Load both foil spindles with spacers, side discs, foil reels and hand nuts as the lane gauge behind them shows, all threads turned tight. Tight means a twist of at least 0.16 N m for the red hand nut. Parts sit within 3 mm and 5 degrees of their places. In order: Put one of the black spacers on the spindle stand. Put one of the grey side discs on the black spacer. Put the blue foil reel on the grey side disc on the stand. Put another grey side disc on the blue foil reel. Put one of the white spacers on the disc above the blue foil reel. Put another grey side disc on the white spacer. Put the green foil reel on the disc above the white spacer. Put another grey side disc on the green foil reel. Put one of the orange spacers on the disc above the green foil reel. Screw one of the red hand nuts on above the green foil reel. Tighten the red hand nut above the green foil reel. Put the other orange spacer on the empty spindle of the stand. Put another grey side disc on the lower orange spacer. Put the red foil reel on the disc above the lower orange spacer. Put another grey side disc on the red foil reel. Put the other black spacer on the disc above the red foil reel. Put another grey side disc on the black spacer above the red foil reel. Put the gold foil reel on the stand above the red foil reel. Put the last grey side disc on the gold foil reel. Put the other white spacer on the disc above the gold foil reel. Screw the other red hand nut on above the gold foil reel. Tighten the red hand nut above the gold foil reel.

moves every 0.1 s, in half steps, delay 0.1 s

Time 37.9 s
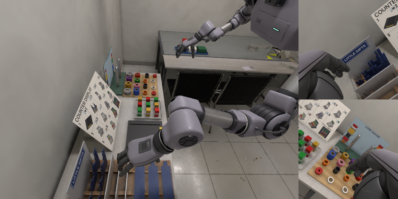C543 R570620505500600500400500497096t515488623i526605624m505606625r484606622l460602603e666556543 L498620308500600500600500503096t515512623i526395624m505394625r484394622l460398603e599587329

hold
Rm500498500
Rm500481499r501490501l500498501
Rm500456485r504458494l505476507
Rm500445462r505437467l511447495
Ri500499500m500459456r503449447l512440467
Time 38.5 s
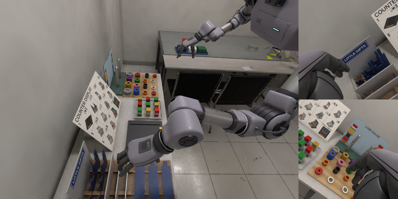C543 R570620505500600500400500497085t515488623i526605624m505572617r487577620l464587609e666556543 L498620308500600500600500503096t515512623i526395624m505394625r484394622l460398603e599587329

Rm500482469r501478457l507462454
Rm500496487r500496479l501490466
Ri500501500m500499494r500499493l499502485
Ri500499501m500500496r500500495l500501494
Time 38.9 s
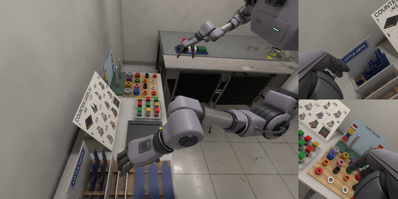C543 R570620505500600500400500497071t515488623i526604625m505543578r489539570l473537564e666556543 L498620308500600500600500503096t515512623i526395624m505394625r484394622l460398603e599587329

R500502504497508501500t500503501i499492501m500500497l500500496 L497490498
R497506512494518503500t500507501i499488501 L493476496
R494508518491526504500t500510501i499488500 L486448492502500501500
R495510520488532505500t500511501i499490500 L482422487
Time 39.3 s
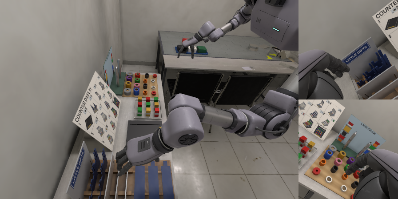C543 R569621506499600497400499505061t515493624i525595626m505543575r489540566l473538560e666555543 L497617308500600500600500503096t515512623i526395624m505394625r484394622l460398603e598586329

R493510519488534505500t500510500i499490500 L478402483502502501500
R495512520488534505500t500511500i499489500 L481400485
R495510520488534505500t500511500i500495500 L488416489
R496510523488536505500t500510500i500496500 L493438492
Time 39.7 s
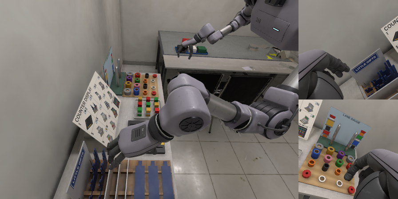C543 R568623510494599489404497529041t515506625i524581626m505543575r489540566l473538559e668557541 L493597305499600501600501503096t515512623i526395624m505394625r484394622l460398603e591580324

R496510523488534505500t500504500i500494500m500500499 L498468496503500499500
R497512521490534506500t501518498i498478496m500500497r500501498l500500498 L499486497
R496512523490534506500t500499500i500499500m500500499r500501500l500499500
R496512519488534505500t500499500m500500501l500500501
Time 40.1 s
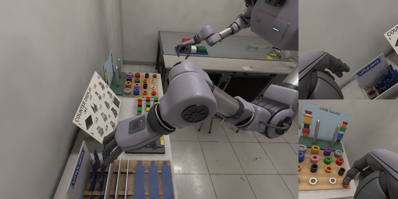C543 R567626514486598483415497552020t516520624i522567624m505544573r489540565l473538558e670561538 L493591304499600502600501503096t515512623i526395624m505394625r484394622l460398603e588576322

R494510522488536505500r500500501l500500501
R495510520488536505500
R496510519488532505500
R495510516491530504500
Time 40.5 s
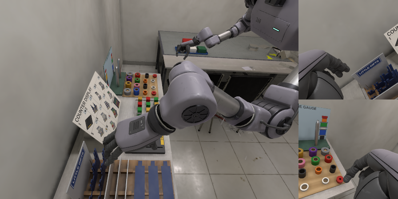C543 R565628519478595478431501572030t515515624i523578626m505544574r489541566l473538559e671565533 L493591304499600502600500503096t515512623i526395624m505394625r484394622l460398603e588576322

R497506512494520503500
R500504504497510501500
R501500503500502500500 L499500502
hold
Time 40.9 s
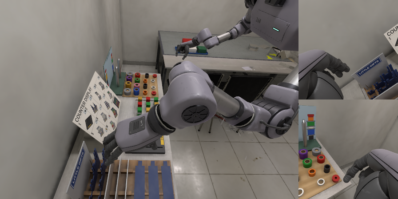C543 R565629521474594478440503580030t515515624i523578626m505544574r489541566l473538559e671568531 L493591304499600502600500503096t515512623i526395624m505394625r484394622l460398603e588576322

hold
B504501500
B514503500
B528507500
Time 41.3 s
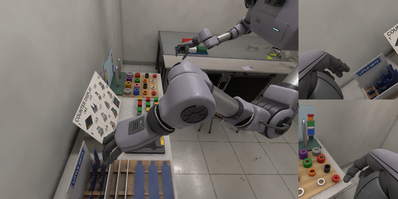C543 R564629520474594478440503580030t515515624i523578626m505544574r489541566l473538559e671568530 L492591304500600502600500503096t515512623i526395624m505394625r484394622l460398603e588576322

B542510501
B552512501
B558513501
B562514500
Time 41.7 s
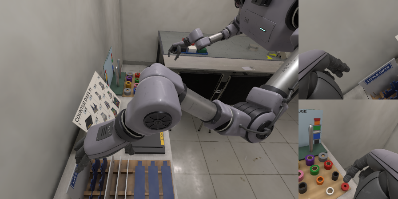C543 R546629515474594478440502580030t515515624i523578626m505544574r489541566l473538559e655568526 L474591299499600502600500503096t515512623i526395624m505394625r484394622l460398603e573576318

B559514501
B555513501
B545511501
B534508500
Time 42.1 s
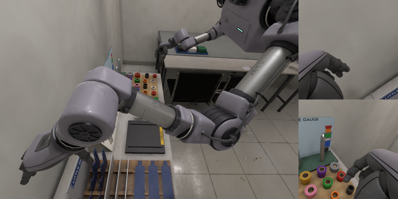C543 R521629508474594477440502580031t515515624i523578626m505544574r489541566l473538559e631569519 L450591292499600502600500503096t515512623i526395624m505394625r484394622l460398603e548576311

B520505500
hold
hold
hold
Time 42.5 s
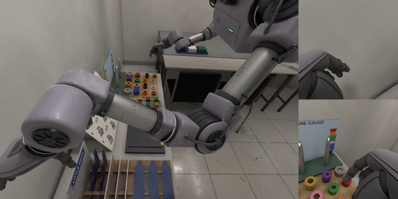C543 R514629506474594478440503580031t515515624i523578626m505544574r489541566l473538559e620569516 L443591289500600502600500503096t515512623i526395624m505394625r484394622l460398603e538576308

hold
hold
hold
R500502500 L500502500
R500512500e500512500 L500512500e500512500
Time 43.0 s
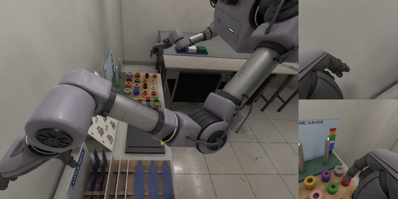C543 R515629506474594478440502580031t515515624i523578626m505544574r489541566l473538559e621568517 L444591290499600502600500503096t515512623i526395624m505394625r484394622l460398603e539576309

R500526500e499526502 L500526500e500526500
R500540500e500540500 L500540500e500540500
R500550500e502550492 L500550500e502546501
R500554500e503554488 L500554500e503548502
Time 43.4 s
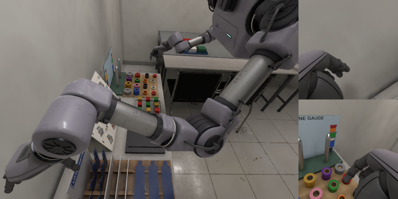C543 R515635506474594477440502580031t515515624i523578626m505544574r489541566l473538559e621574516 L443598290499600502600500503096t515512623i526395624m505394625r484394622l460398603e539581309

R500550500e503550490 L500550500e502546501
R500542500e501544498 L500542500e500542500
R500540500e499542502 L500540500e500542500
R500540500e500542500 L500540500e500542500
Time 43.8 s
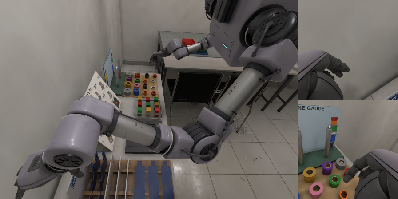C543 R514646506474594478440502580031t515515624i523578626m505544574r489541566l473538559e621584514 L444608290500600502600500503096t515512623i526395624m505394625r484394622l460398603e539591309

R500542500e500542500 L500542500e500542500
R500542500e500542500 L500542500e500542500
R500540500e501540503 L500540500e500542500
R500532500e498534511 L500532500e497540498
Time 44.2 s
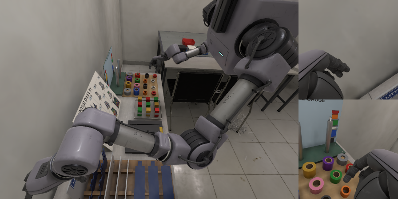C543 R515654506474594478440502580031t515515624i523578626m505544574r489541566l473538559e621593514 L444617290500600502600500503096t515512623i526395624m505394625r484394622l460398603e539599309

R500522500e496522519 L500522500e497532498
hold
hold
hold
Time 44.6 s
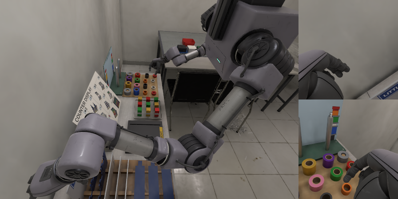C543 R515658506474594478440502580031t515515624i523578626m505544574r489541566l473538559e621598517 L444620290499600502600501503096t515512623i526395624m505394625r484394622l460398603e539606308

hold
hold
R497508512
R493520528500498500500
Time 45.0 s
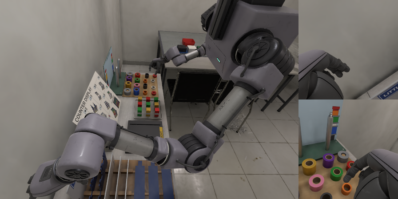C543 R514658507474594477440502580031t515515624i523578626m505544574r489541566l473538559e621598517 L444620290499600502600500503096t515512623i526395624m505394625r484394622l460398603e539605308

R487534555
R481546577500496500500
R478554589500496500500
R477556591500496500500
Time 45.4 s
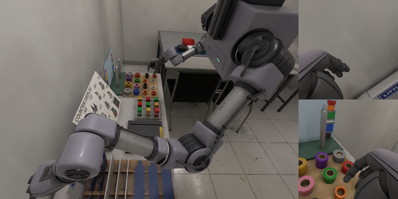C543 R511666519475594477438503578031t515515624i523578626m505544574r489541566l473538559e616592525 L444620290500600502600500503096t515512623i526395624m505394625r484394622l460398603e539605308

R477558591500496500500
R478556589502496501500
R478558589502496501500
R481558577
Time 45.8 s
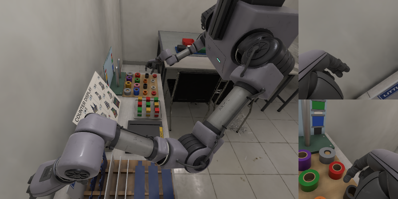C543 R507678538475594476436503576031t515515624i523578626m505544574r489541566l473538559e609594526 L444620290499600502600500503096t515512623i526395624m505394625r484394622l460398603e539605308

R487550555
R494538526
R499522509 L500500500
R500508500
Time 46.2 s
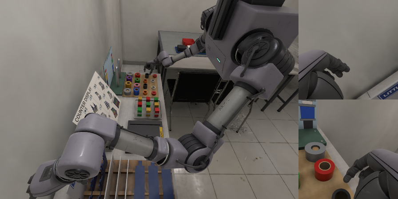C543 R504687548475594476435503576031t515515624i523578626m505544574r489541566l473538559e602603522 L444620290499600502600500503096t515512623i526395624m505394625r484394622l460398603e539605309

R500502500
hold
R500504500500498500500t500503500i500498500
R497516501t500506500i500495500
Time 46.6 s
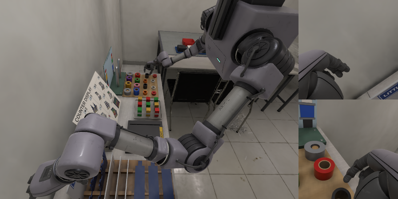C543 R504688548475594476435502576030t515515624i523578626m505544574r489541566l473538559e602604521 L443620290499600502600500503096t515512623i526395624m505394625r484394622l460398603e539605309

R496528502t500509500i499491500
R496522500t500511500i499490500
Rt500511500i499489500
Rt500499500i500498500
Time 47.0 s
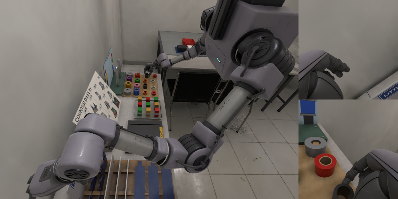C543 R504692548475594476434502575018t515523625i522570626m505544574r489541566l473538559e600607518 L443620290499600502600500503096t515512623i526395624m505394625r484394622l460398603e539605309

Rt500504499i499493498m500500499r500500499l500500499
Rt501509497i499489496m500500497r500500497l500500497
Rt501513497i499488496
Rt502513497m500500497r500500497
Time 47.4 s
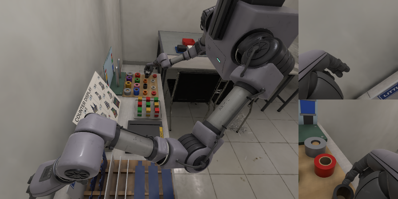C543 R504692548475594476434502575017t514523624i522567625m505544572r489541564l473538558e600607518 L443620290499600502600500503096t515512623i526395624m505394625r484394622l460398603e539605309

R500498500t502515497i499487497m500500497r500500497l500500498
R497486501m500500497l500500498
R491468499m500500497r500500497l500500498
R472446496t503514497m500500497l500501498
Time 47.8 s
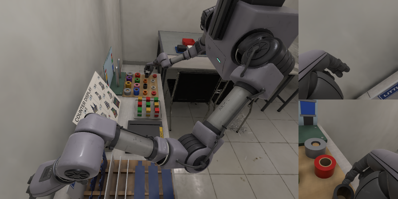C543 R503690548475594476434502575017t514524624i522568626m505544569r489541561l473538555e600607519 L444620289500600502600500503096t515512623i526395624m505394625r484394622l460398603e539605309

R454428492i499486496m500500497r500501497l500501498
R435420488
R427422486m500500497r500501498l500501498
R424426484
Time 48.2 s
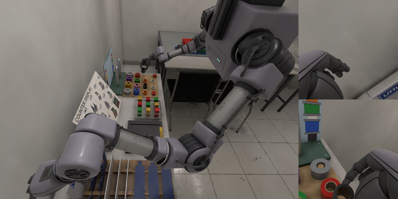C543 R493675546475594476434502576017t514524624i522568626m505544565r488542558l473539553e598600525 L443620290499600502600500503096t515512623i526395624m505394625r484394622l460398603e539605309

R421424484m500501498r500501498
R423426485
R423424485
R423424485
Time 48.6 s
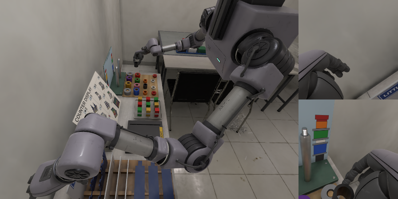C543 R477659543475594476434502575017t514524624i522568626m505545563r488543556l472539552e588600527 L443620290499600502600500503096t515512623i526395624m505394625r484394622l460398603e539605309

R421424484
R419428485
R415434483
R412452484
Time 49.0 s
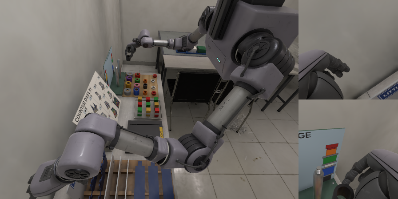C543 R460644540476594476434502575017t514524624i522568626m505545563r488543555l472539552e573604524 L444620290499600502600500503096t515512623i526395624m505394625r484394622l460398603e539605309

R412468484
R430486485
R453498489
R480506495
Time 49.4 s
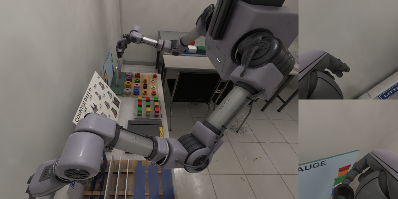C543 R444638537476594475434503575017t514524624i522568626m505545563r488543555l472539552e552609512 L443620290499600502600501503096t515512623i526395624m505394625r484394622l460398603e539605309

hold
hold
hold
hold
hold
